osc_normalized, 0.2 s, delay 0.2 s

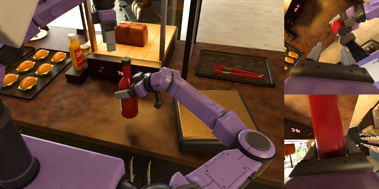R 559 2 192, 17 85 -49, -98 20 0, 77. L 553 43 390, 0 -1 -100, -81 -58 0, 62. Camera -86 -266 728, 74 22 -63, 28 -96 -1

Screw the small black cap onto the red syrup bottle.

[0.066, -0.270, 0.091, -0.004, -0.002, -0.122, -0.44, -0.002, 0.120, 0.028, 0.000, 0.000, 0.000, -0.31]
